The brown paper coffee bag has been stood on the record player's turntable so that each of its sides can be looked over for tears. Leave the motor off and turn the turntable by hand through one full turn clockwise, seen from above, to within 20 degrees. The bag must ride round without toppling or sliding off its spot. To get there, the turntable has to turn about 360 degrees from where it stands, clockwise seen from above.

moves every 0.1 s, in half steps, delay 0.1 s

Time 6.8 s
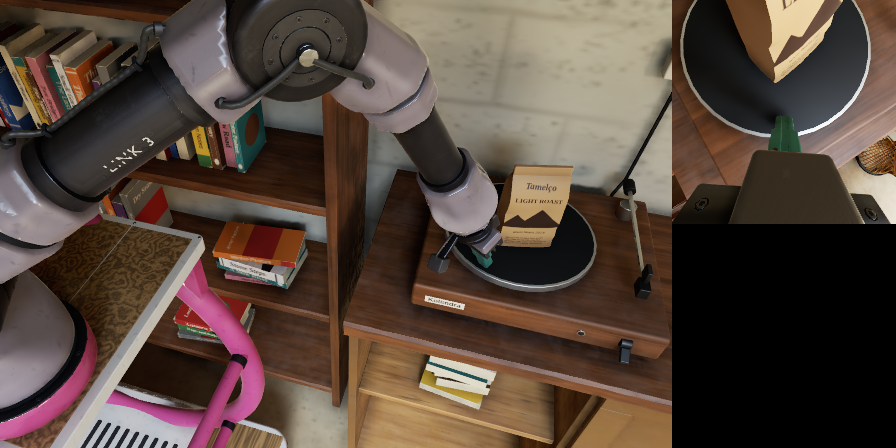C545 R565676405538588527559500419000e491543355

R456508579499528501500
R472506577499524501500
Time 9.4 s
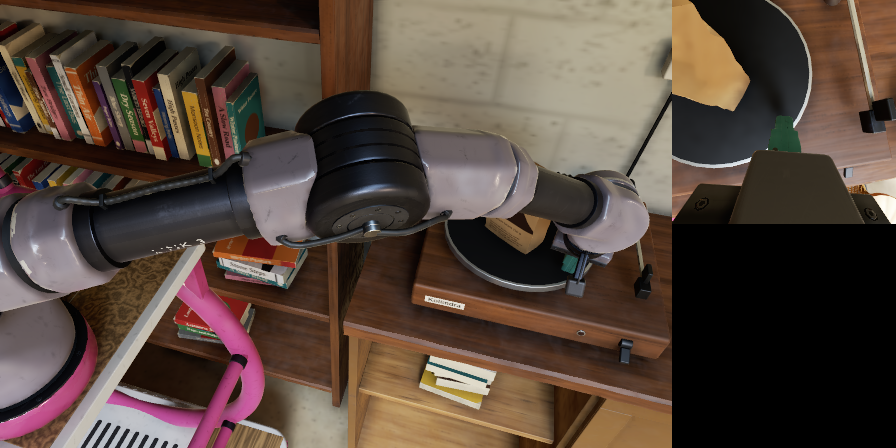C545 R602673398521589540587501451000e506572340

R499510501
R496510499
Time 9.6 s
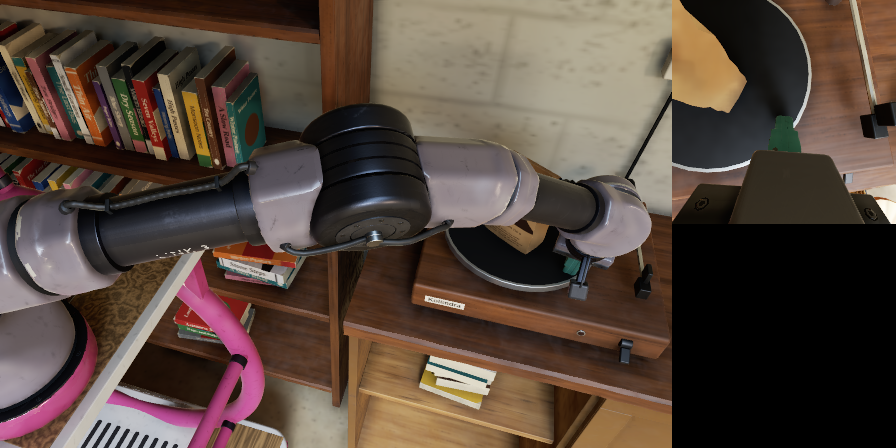C545 R602675398522589540588501452000e507576341

R481506494499506499500
R460506488499514499500
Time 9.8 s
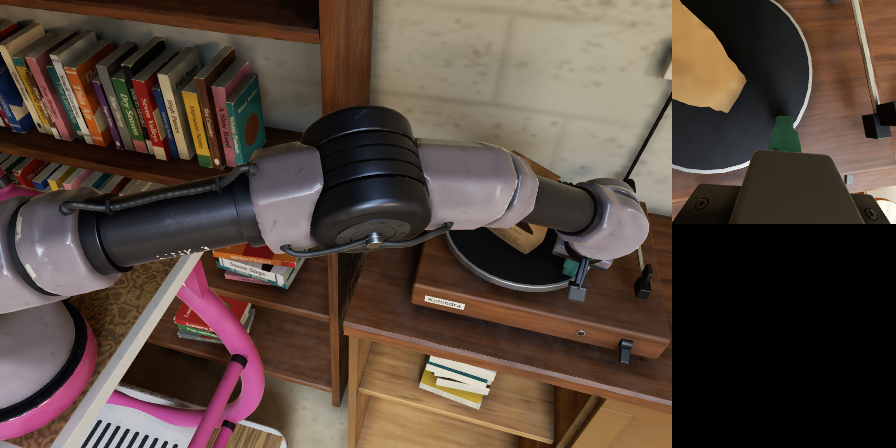C545 R602676398522589540587500451000e507576341

R434506487500520500500
R413506489501524501500
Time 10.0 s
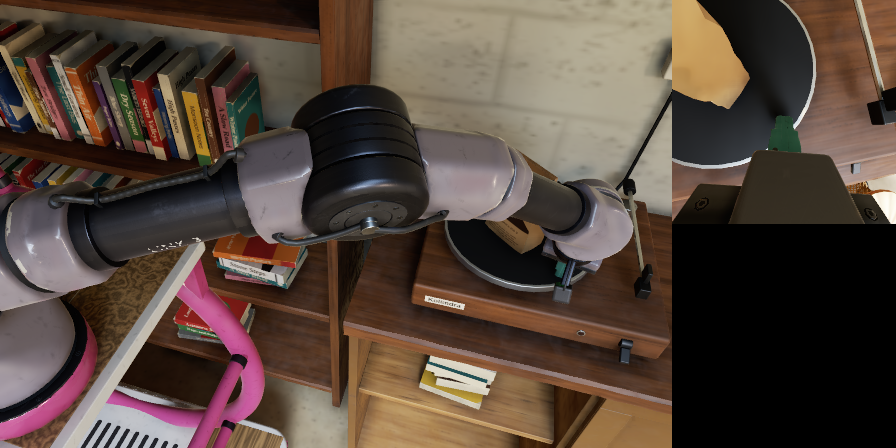C545 R597676396526589538584499446000e505570339

R404506500500528503500
R404506514499528501500
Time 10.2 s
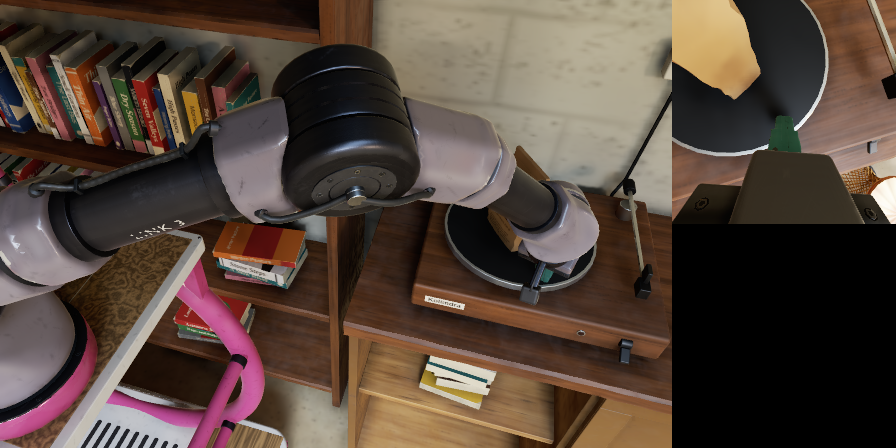C545 R587676395529588536578500438000e502561338

R410506529499528501500
R415506542500528503500
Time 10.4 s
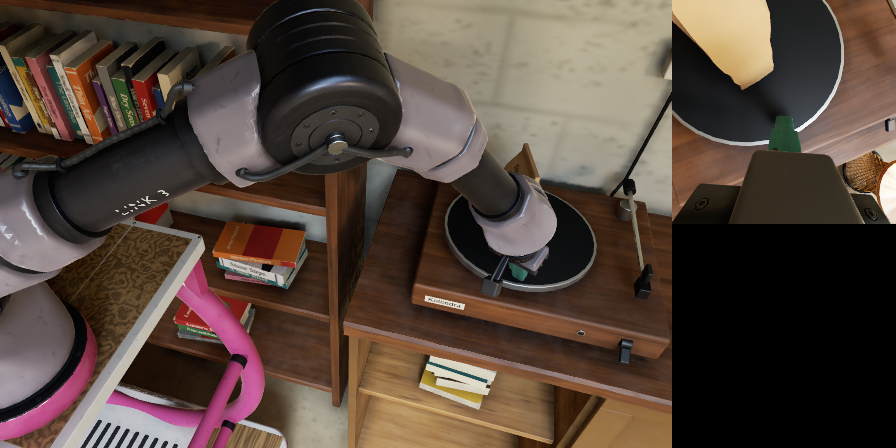C545 R578676397533589533571499430000e498552341

R424506555500528503500
R434506565499528501500
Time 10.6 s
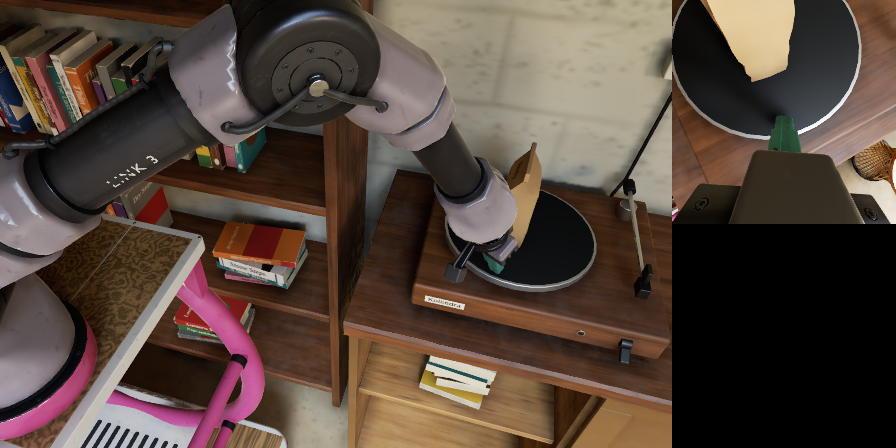C545 R569676401536589529563500423000e494545349

R446506575500528500500
R458506580500528500500
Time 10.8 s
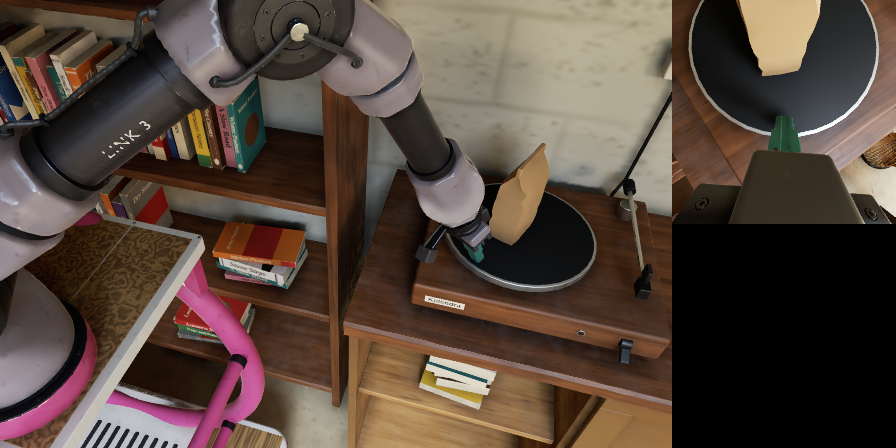C545 R562676409538589525555500416000e488542361

R473504575499524501500
R485504567499520501500
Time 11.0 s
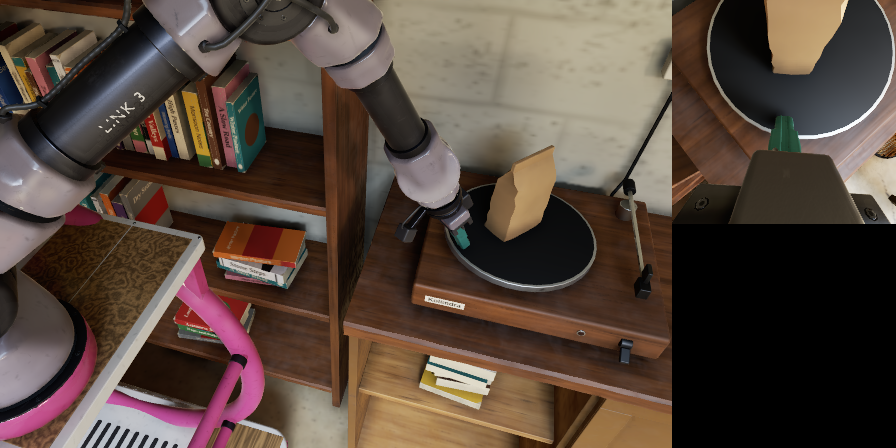C545 R558676417541589522546500411000e482540374

R494504548500516500500
R498504533500510500500
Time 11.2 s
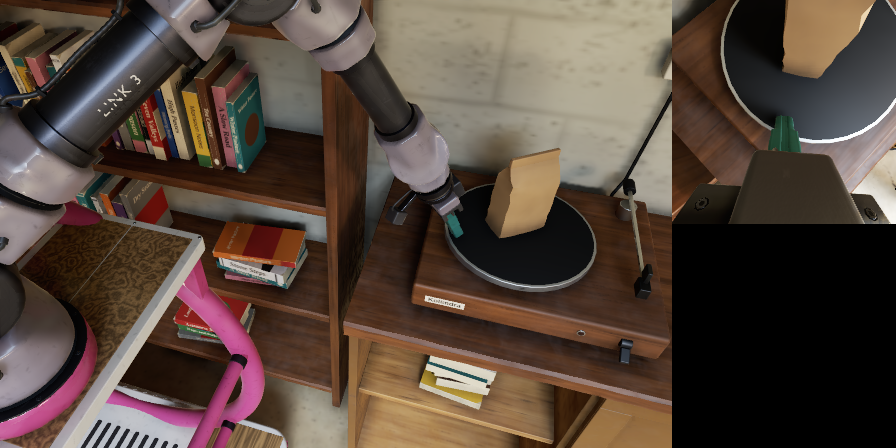C545 R557676424542589518540500408000e477542385

R499504516
R499504504500502500500
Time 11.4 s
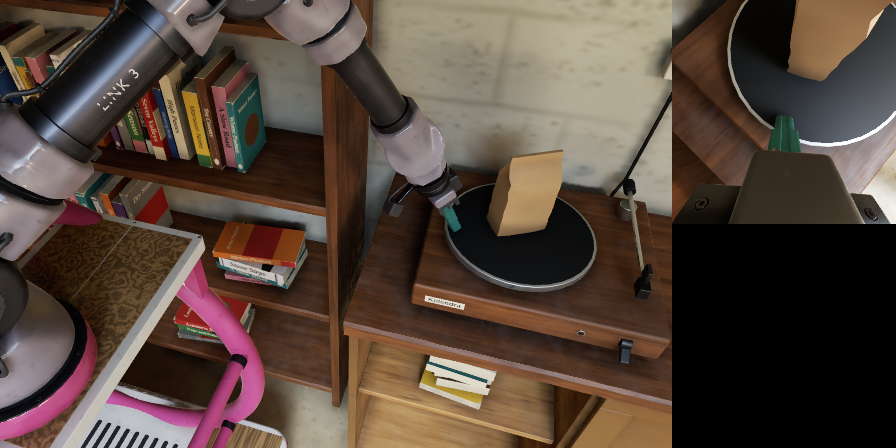C545 R557676426543589517537500407000e474543391

hold
hold
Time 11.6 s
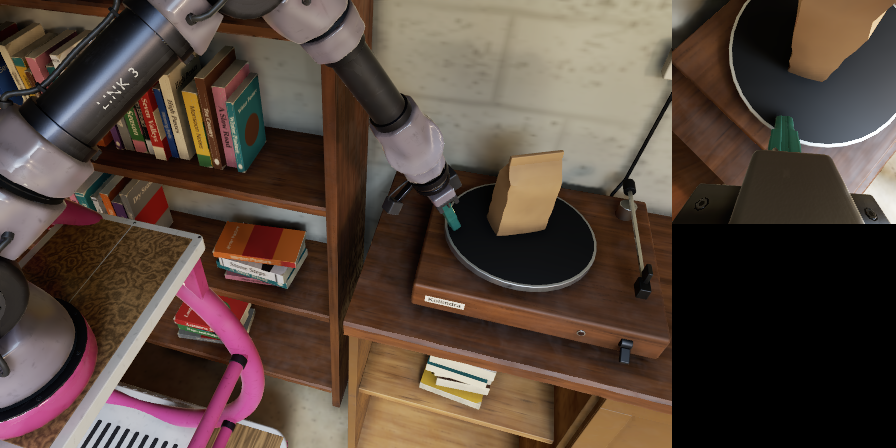C545 R557676427543589517537500407000e473543392

R497496500
R500488497
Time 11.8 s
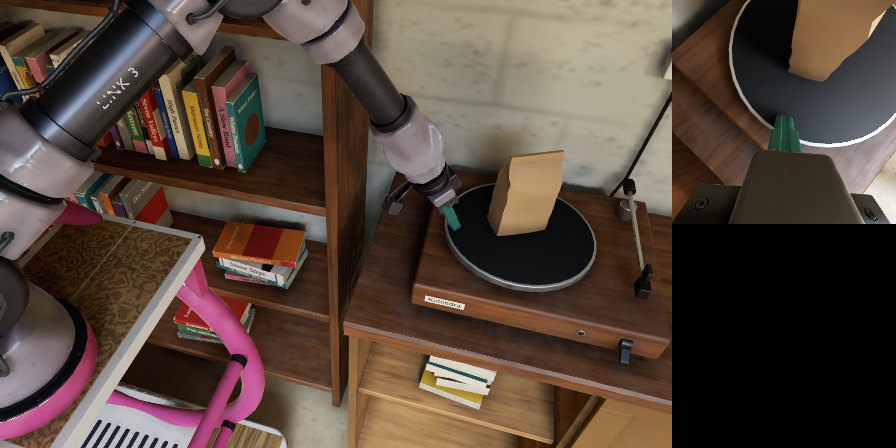C545 R557676427543589517537500407000e473543392

R503476484500494500500
R508470464500488500500
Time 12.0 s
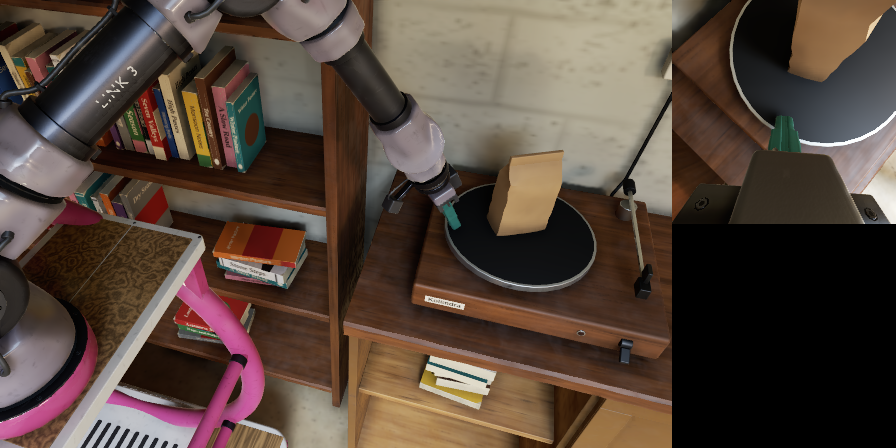C545 R557674426542589517537500407000e473543392

R518470441500480500500
R530474427500474500500
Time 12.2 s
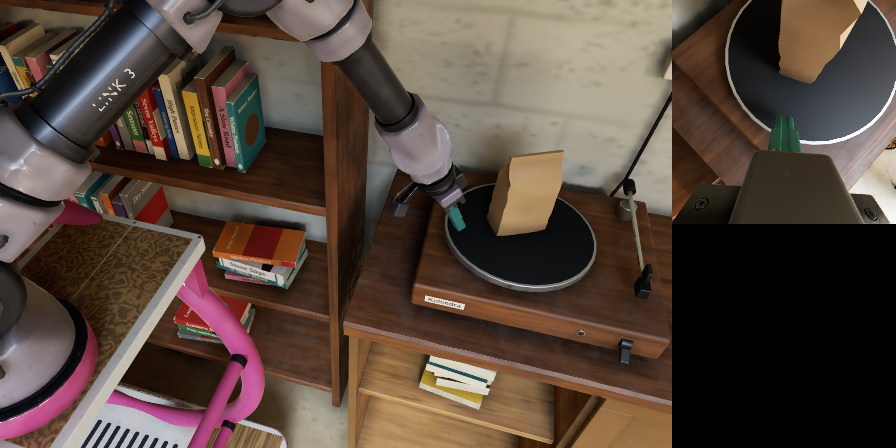C545 R558671421541589519542500409000e475540386

R544478424500470500500
R554486430501470501500
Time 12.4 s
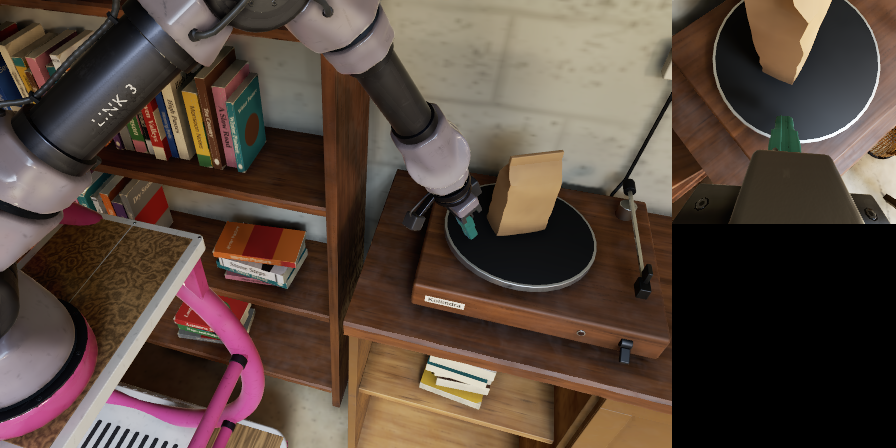C545 R562669413539589523552500414000e480538374

R564494437501470501500
R571498445501468499500
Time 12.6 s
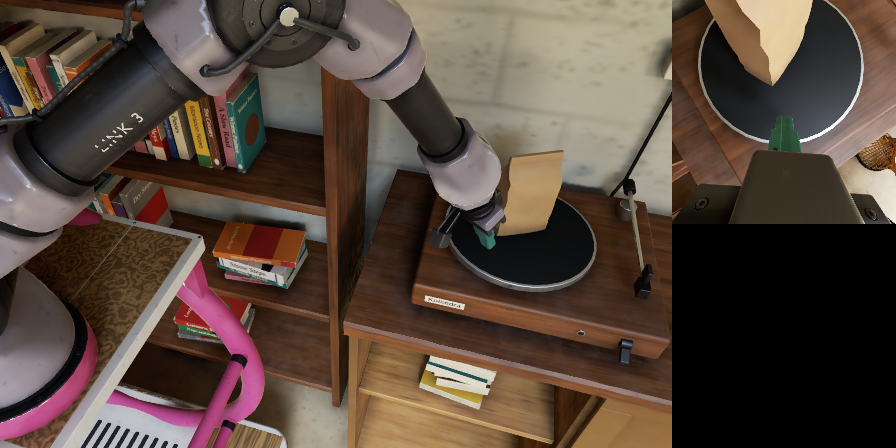C545 R569668406536589528561500421000e486539361

R578502457501468499500e549560421
R583506467500468500500
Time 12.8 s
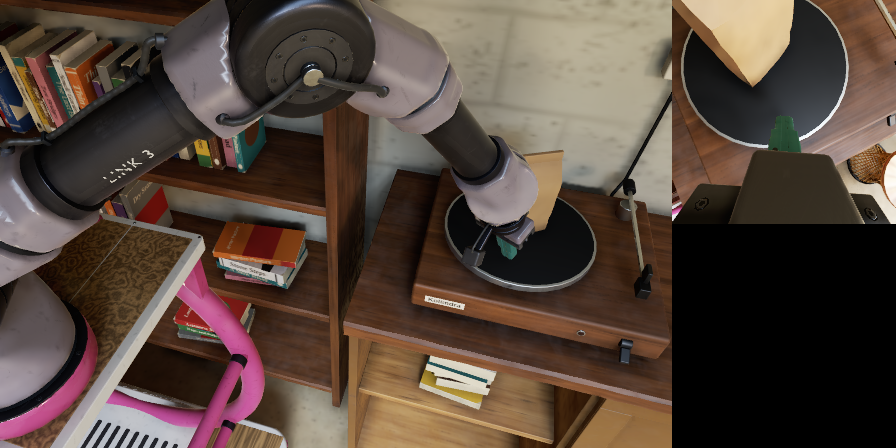C545 R578668400533589532570500429000e492544350

R585510482500470500500
R585512492501472499500
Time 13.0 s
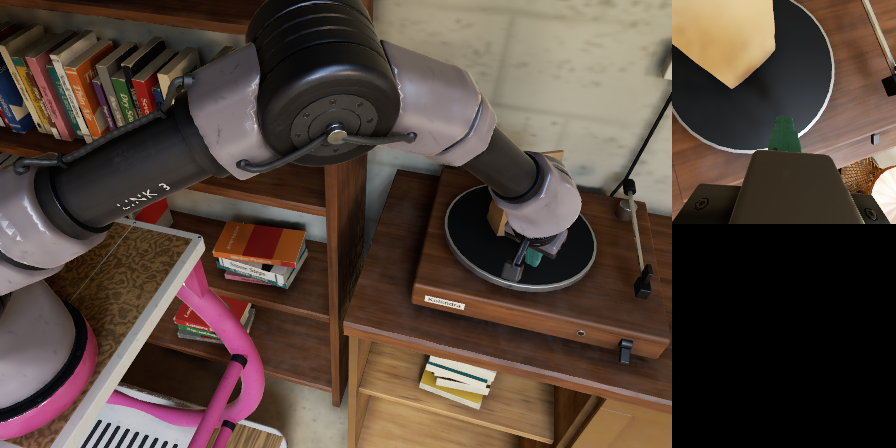C545 R587669398528589535578500438000e497551343

R572514503501476499500
R557516508501482499500
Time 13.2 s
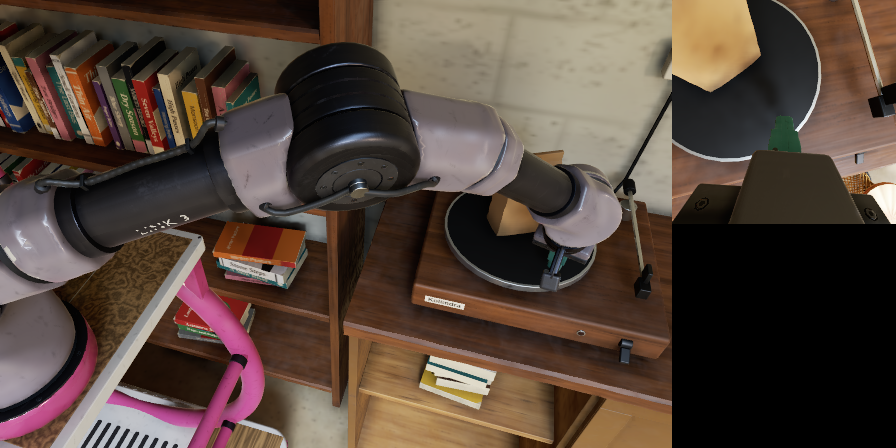C545 R596671397524589538584500446000e502562341

R532514510501490499500
R510512504
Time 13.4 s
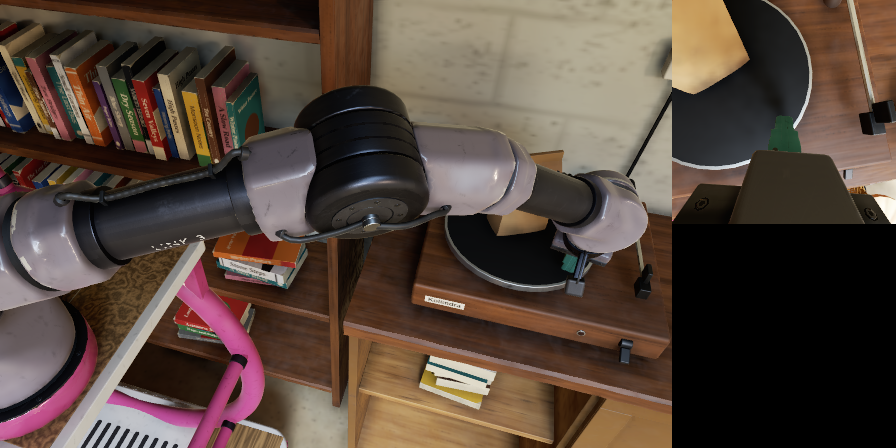C545 R602673398522589540587500451000e506572342

R499510501
R494512500
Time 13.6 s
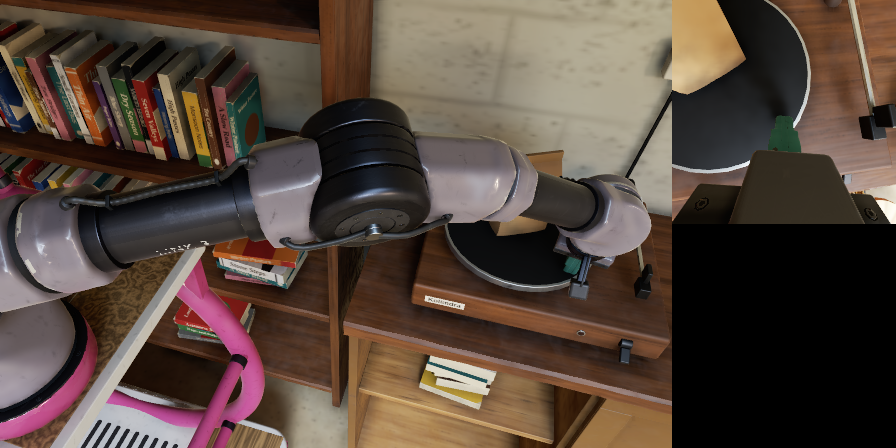C545 R602675398522589540588500452000e506575342

R480506493500506500500
R460504485499514501500
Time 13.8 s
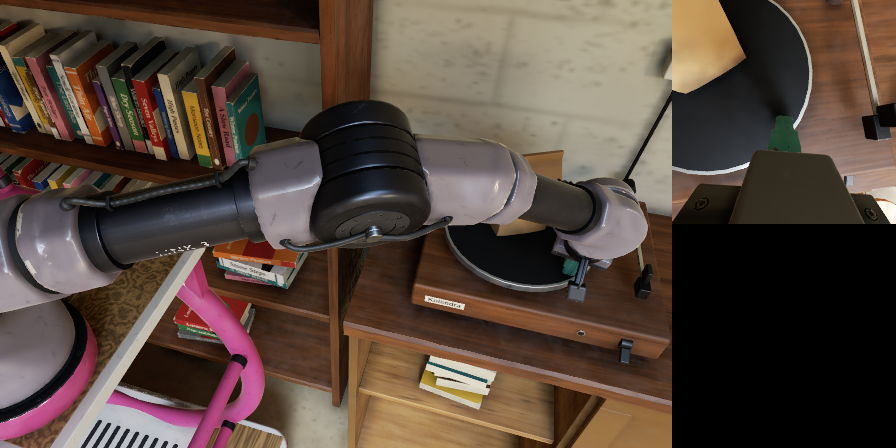C545 R602676398523589540587500451000e506576342

R431506484499520501500
R409506488500526500500
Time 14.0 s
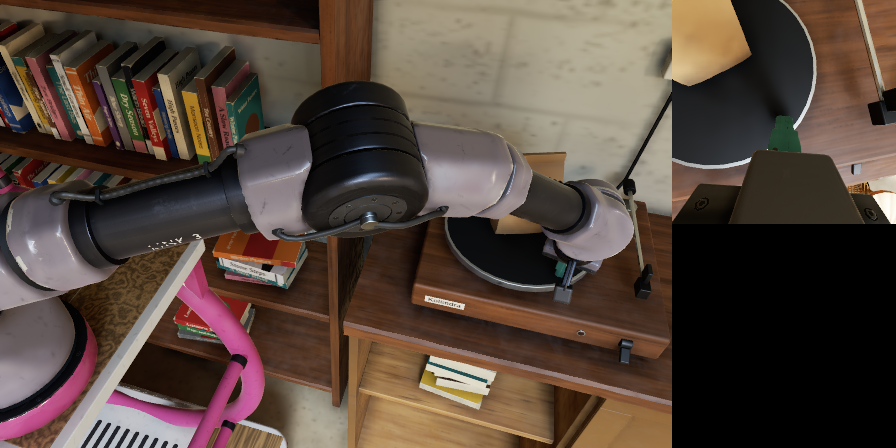C545 R597676396525589539584500446000e505570340

R400506501500530500500
R400506516499530501500
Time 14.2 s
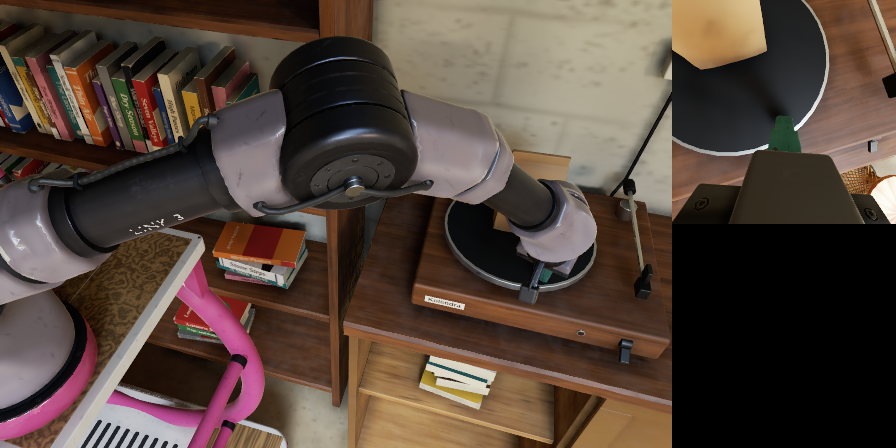C545 R587676395530589536578499437000e502560339

R406506534500528503500
R413506546500528503500
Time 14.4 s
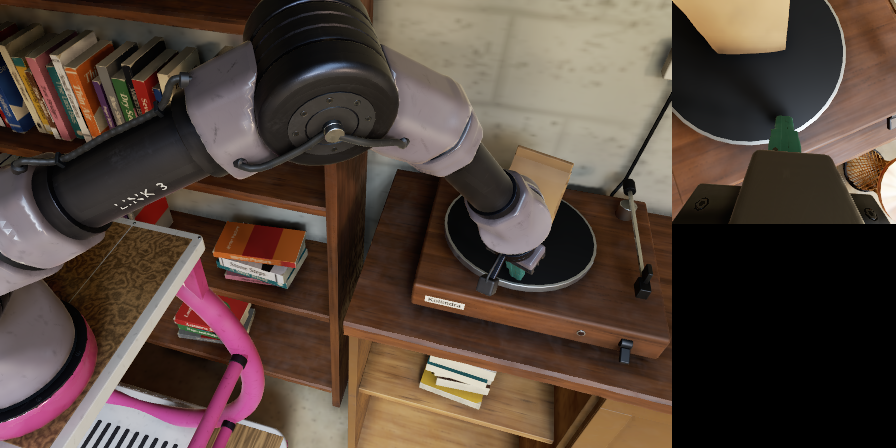C545 R577676397533589532570500429000e497551343

R424506561499530501500
R433506572499530501500
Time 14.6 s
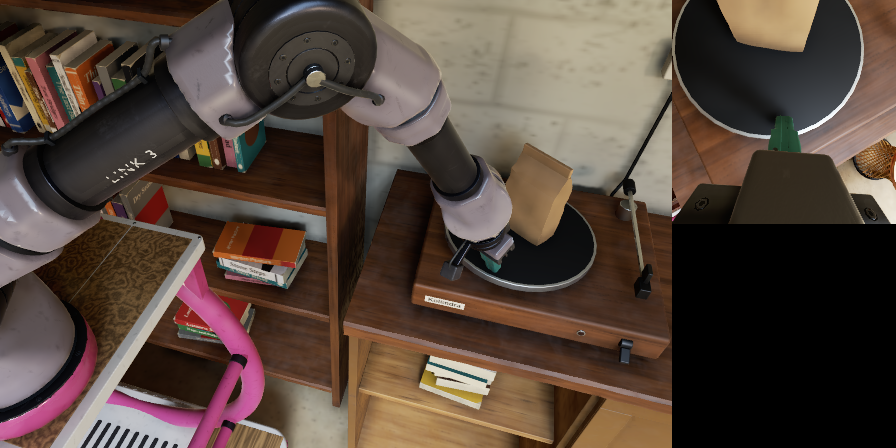C545 R568676402536589529562500422000e493545351

R448506582500528500500
R464506586500528500500
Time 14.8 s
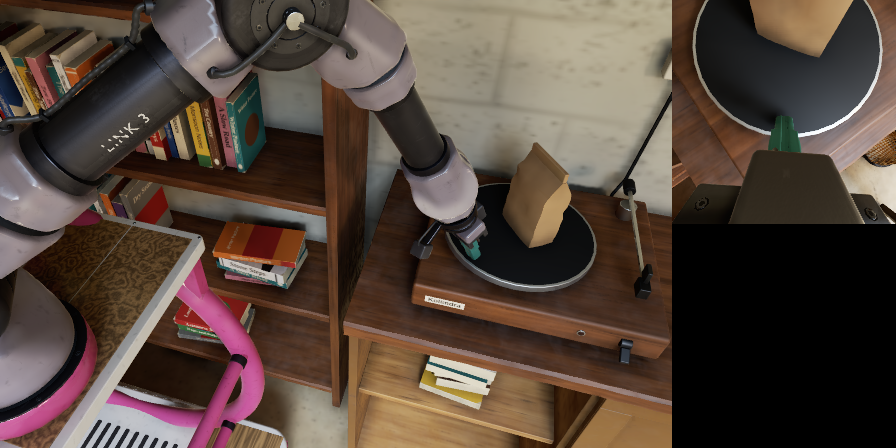C545 R561676410539589525553500415000e487541364

R478506582499526501500
R490504571499522501500
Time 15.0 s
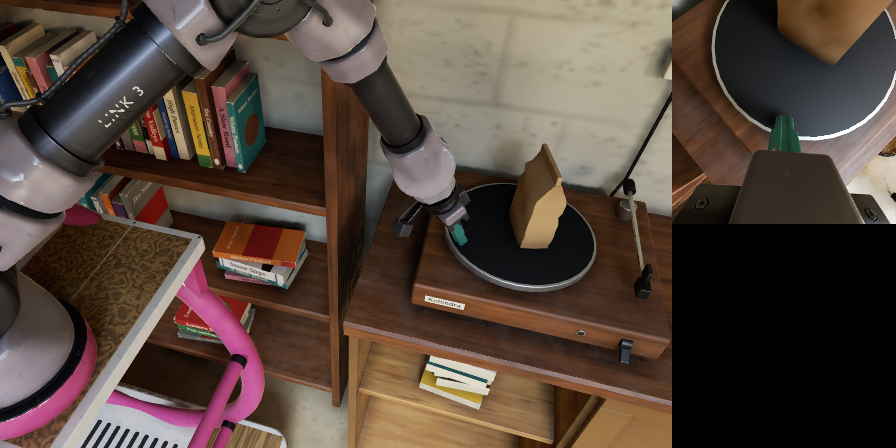C545 R558676419541589521544500410000e481541378

R499504552500516500500
R501504535500510500500
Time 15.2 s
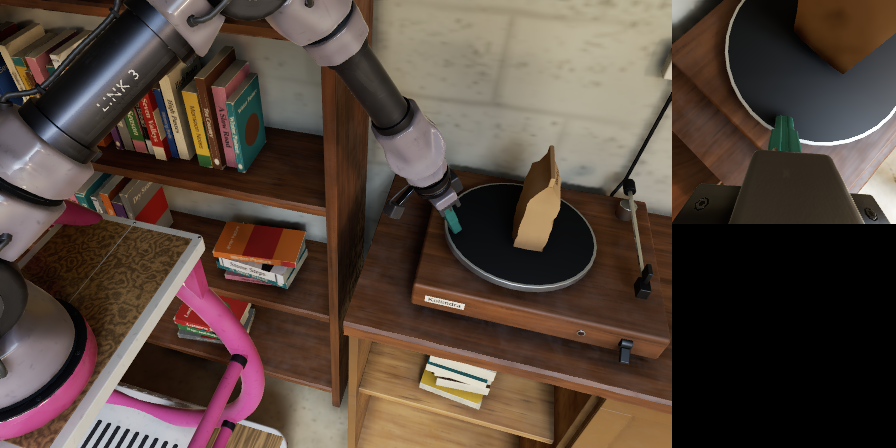C545 R557676426542589517537500407000e475543390

R501502517500506500500
hold
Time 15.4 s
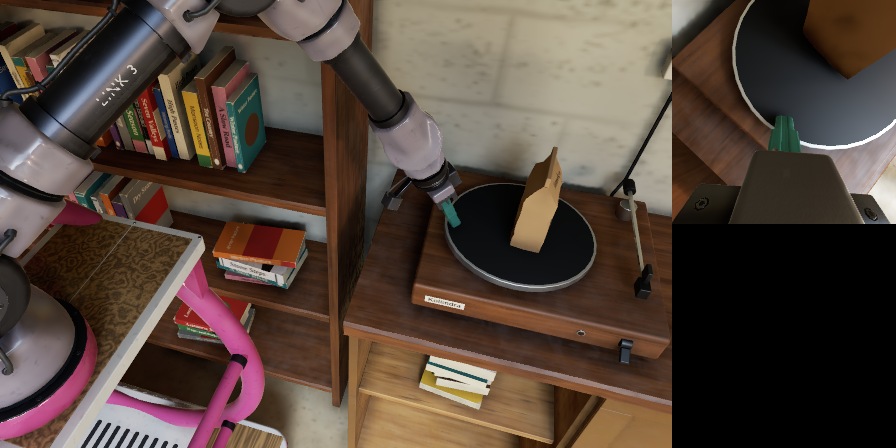C545 R557676429543589516534500406000e472545395

hold
hold
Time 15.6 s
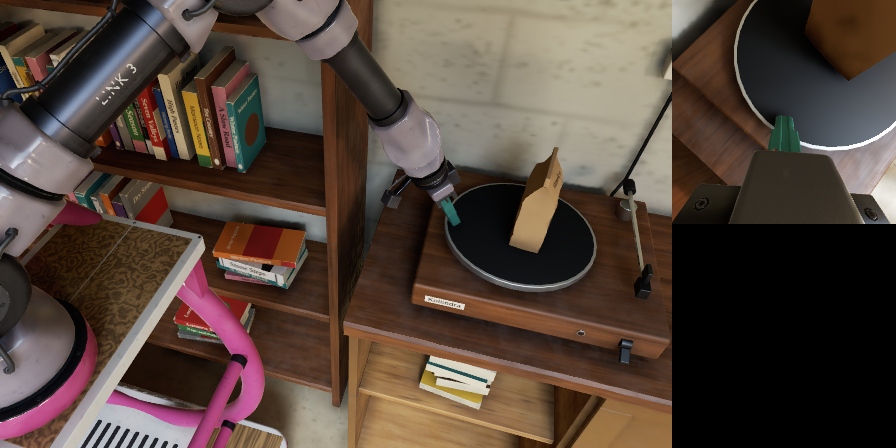C545 R557676430543589516534500406000e471545397

R499496499
R496486499
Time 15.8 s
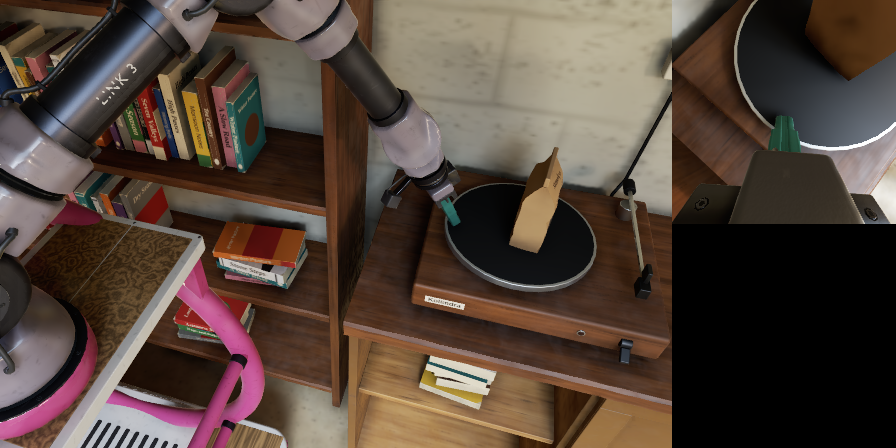C545 R557676430543589516534500406000e471545397

R493468499
R486450495500500500540
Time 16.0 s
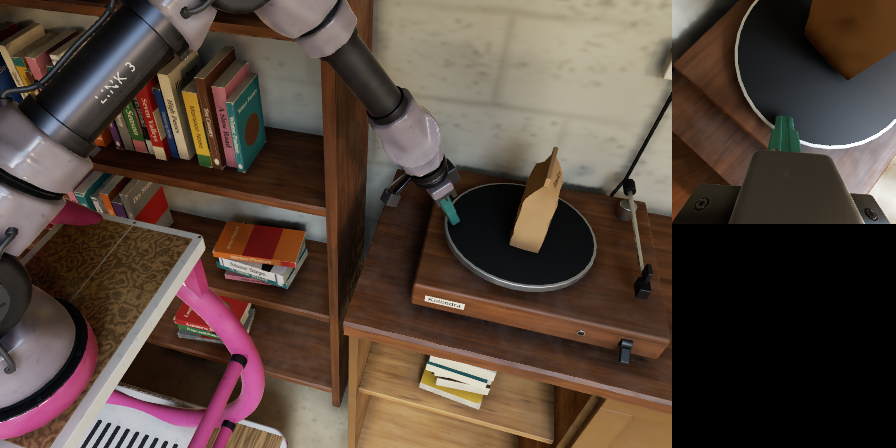C545 R557674430543589515534500406000e470544397

R471434487500500500540
R458424478500498500540
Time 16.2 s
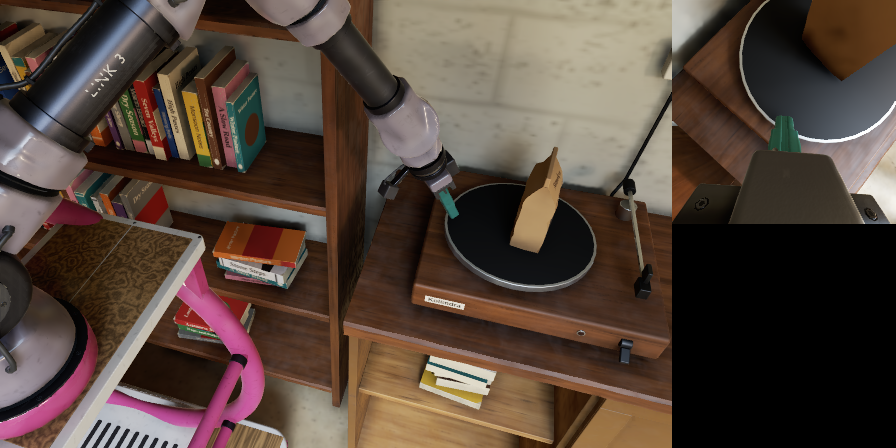C545 R555668429543589516533500406000e468541396

R447424469500498500540
R444432464500500500540
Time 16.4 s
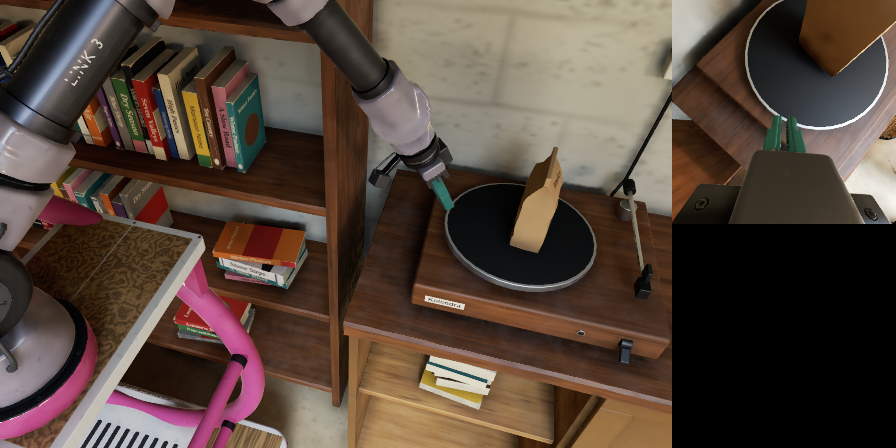C545 R550660426543589516534500406022e463533393

R449446468499500501540
R460462473499500501534
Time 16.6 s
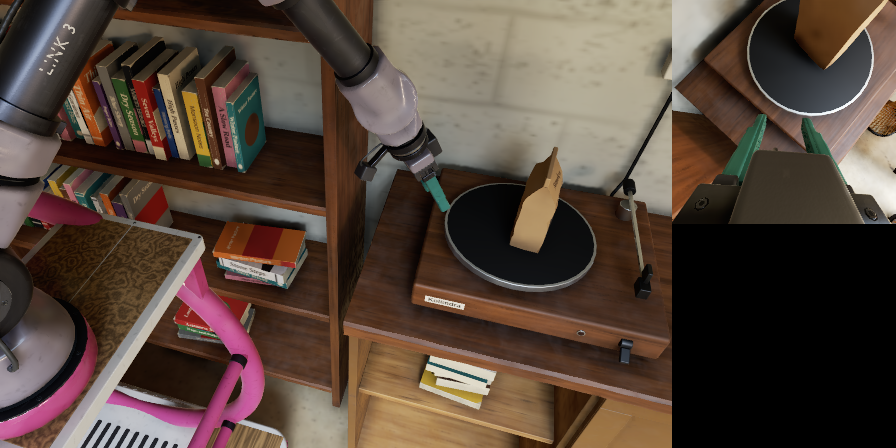C545 R544653422543589516534500406061e458525389

R478478486
hold
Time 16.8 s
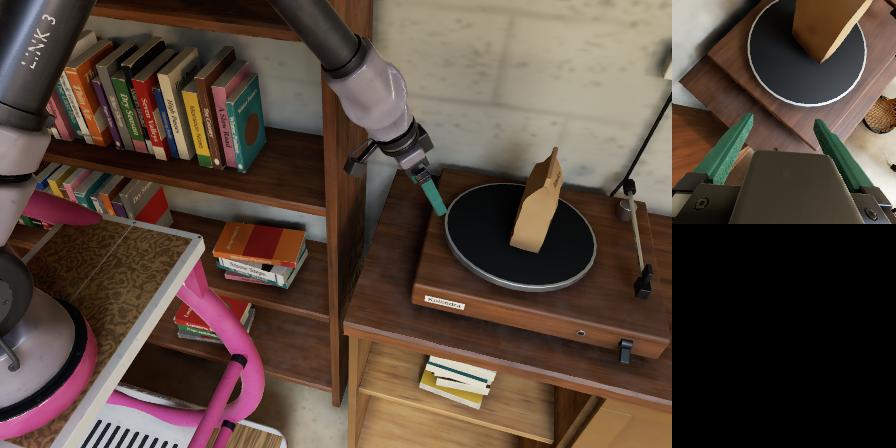C545 R540650419543589516534500406080e454521386

hold
hold
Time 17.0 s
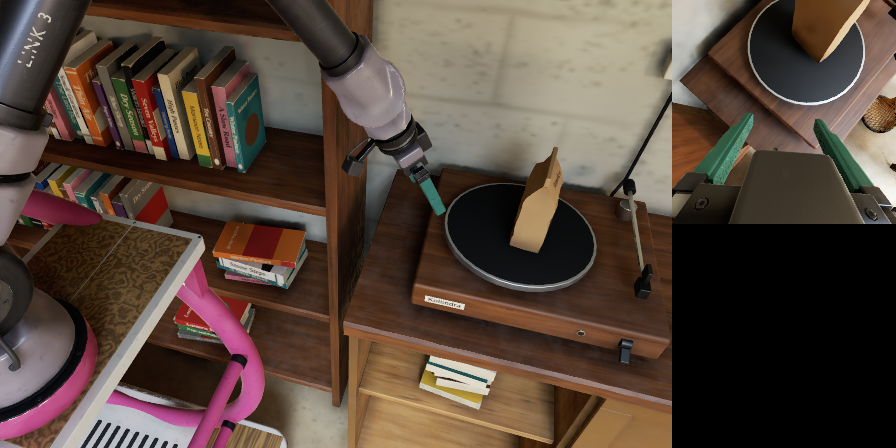C545 R540649419543589516534500406080e453520386

R499498499
hold
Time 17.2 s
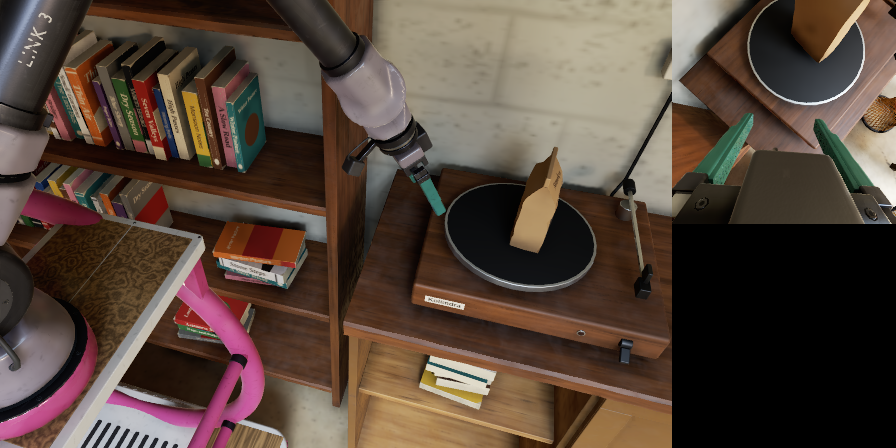C545 R540649419543589516534500406080e453520386

R497498497
hold
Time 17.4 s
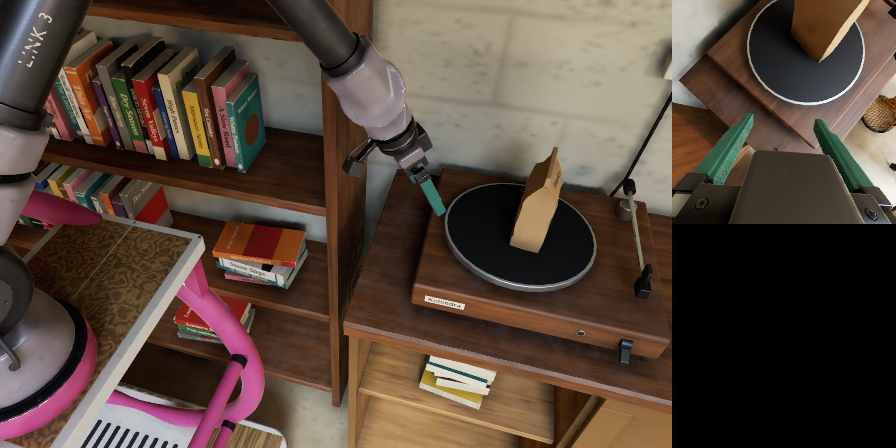C545 R540649419543589516534500406080e453520386

R499498499
hold
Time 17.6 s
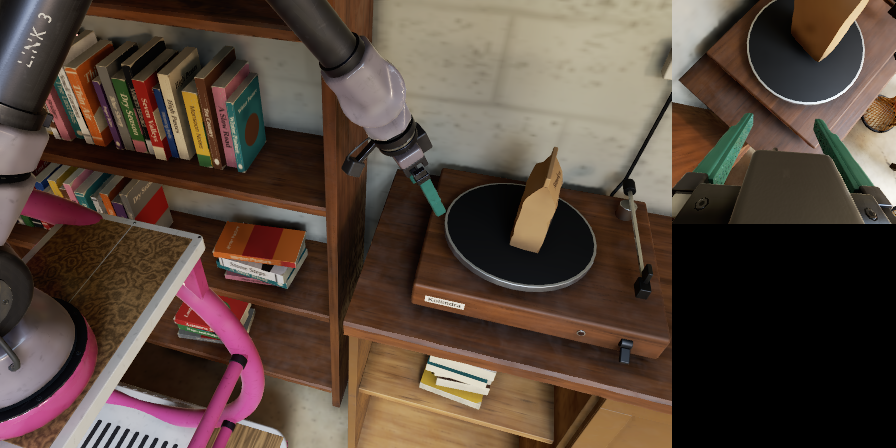C545 R540649419543589516534500406080e453520386

hold
hold
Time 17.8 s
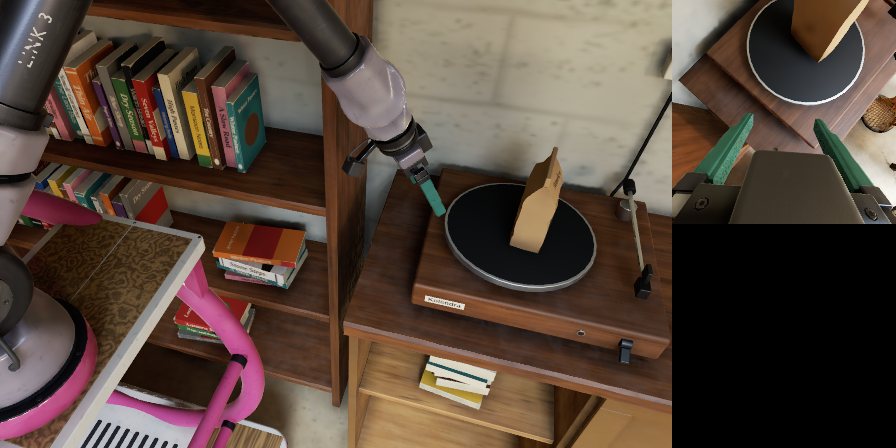C545 R540650419543589516534500406080e453520386

hold
hold
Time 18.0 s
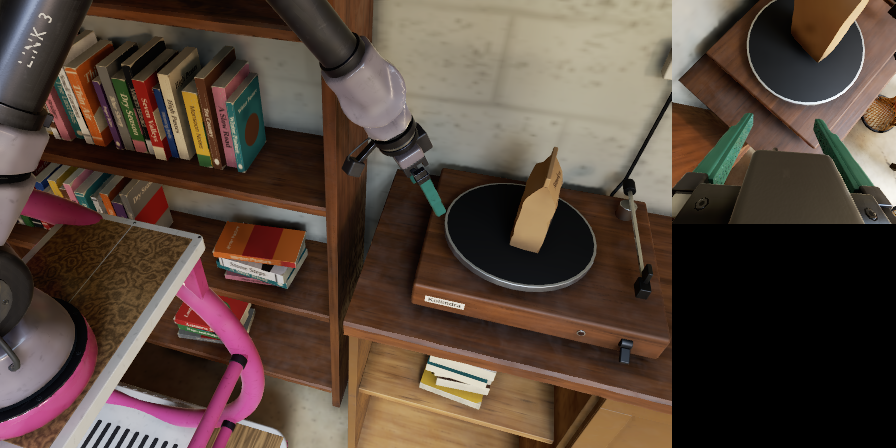C545 R540650419543589516534500406080e453520386

hold
hold
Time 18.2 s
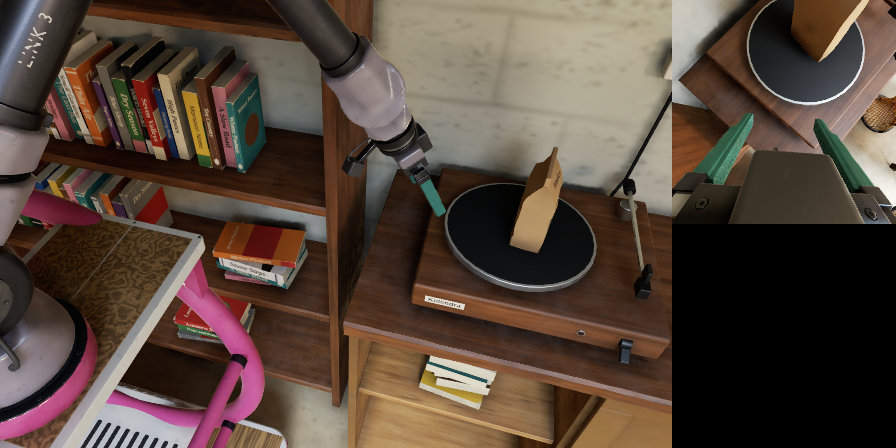C545 R540650419543589516534500406080e453520386

hold
hold
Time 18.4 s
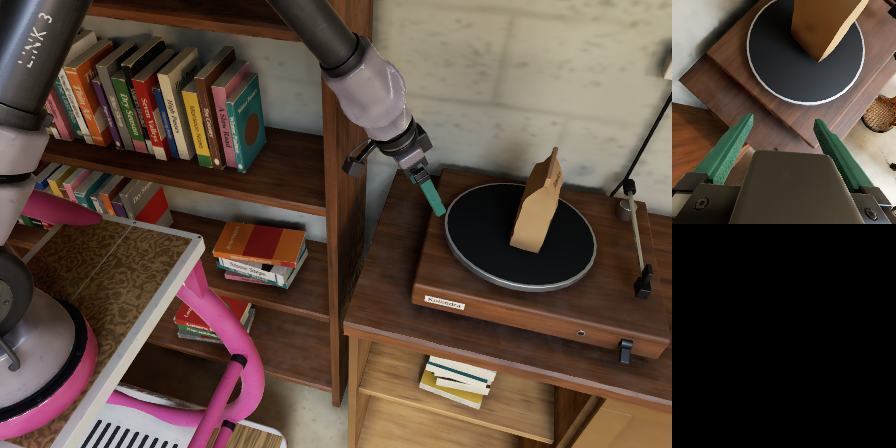C545 R540650419543589516534500406080e453520386

hold
hold
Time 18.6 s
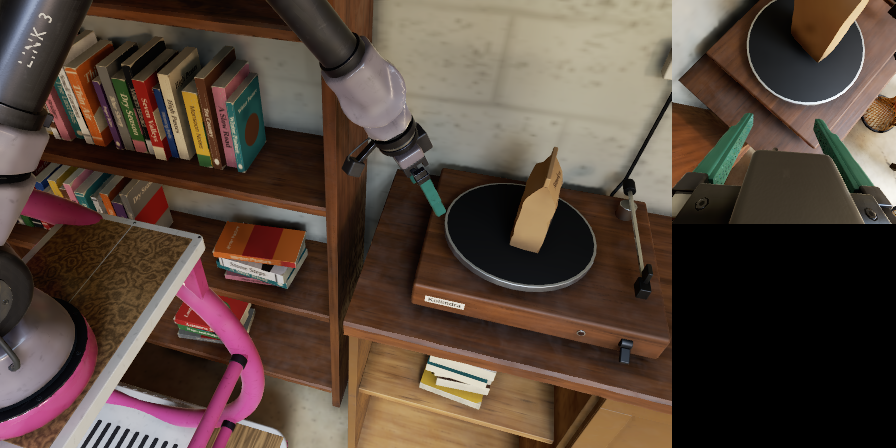C545 R540650419543589516534500406080e453520386

hold
hold
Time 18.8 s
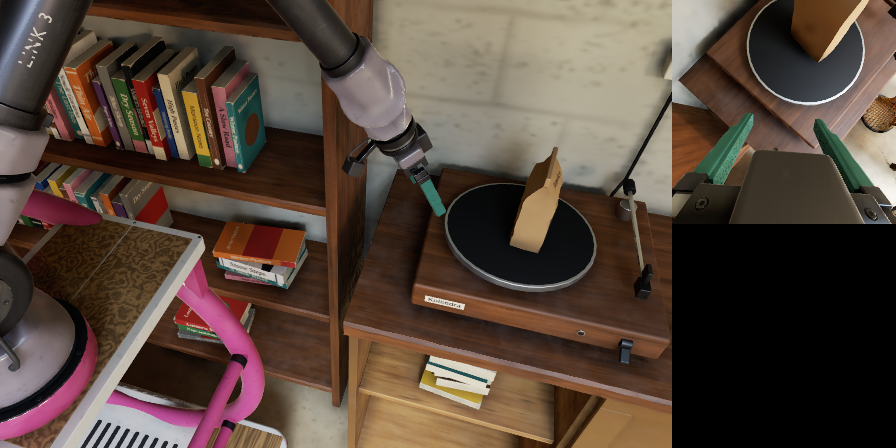C545 R540650419543589516534500406080e453520386

hold
hold
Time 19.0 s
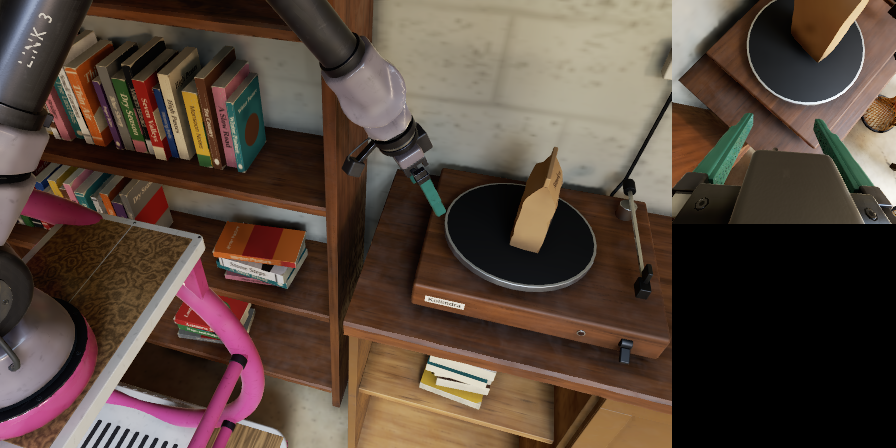C545 R540650419543589516534500406080e453520386

done
